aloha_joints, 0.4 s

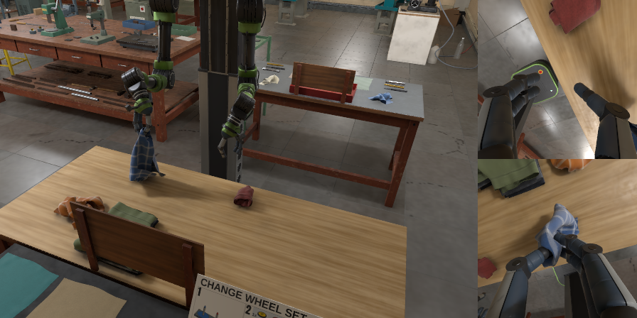R joints -10 8 108 34 -84 116, 561 -81 1066, 25 0 -97, -26 -96 -7, 0, tips 0 -8 145, 12 3 147, -12 3 147. L joints 18 -14 117 30 -76 132, 416 275 973, 0 0 -100, 87 -50 0, 52, tips 0 35 145, 12 -34 146, -12 -35 146. Torso joints 788. Base. Camera 1743 806 1832, -80 -29 -53, -36 93 3
[0.315, -0.245, 2.043, 0.515, -1.320, 2.302, 0.41, 0.000, 0.035, 0.145, 0.012, -0.034, 0.146, -0.012, -0.035, 0.146, -0.174, 0.134, 1.888, 0.586, -1.464, 2.031, 0.00, 0.000, -0.008, 0.145, 0.012, 0.003, 0.147, -0.012, 0.003, 0.147, 0.788, 0.000, 0.000, 0.000]

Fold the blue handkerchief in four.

[0.315, -0.245, 2.043, 0.515, -1.320, 2.302, 0.41, 0.000, 0.035, 0.146, 0.012, -0.034, 0.146, -0.012, -0.035, 0.146, -0.187, 0.172, 2.015, 0.551, -1.511, 2.100, 0.00, 0.000, 0.021, 0.127, 0.012, -0.020, 0.133, -0.012, -0.021, 0.133, 0.788, 0.000, 0.000, 0.000]
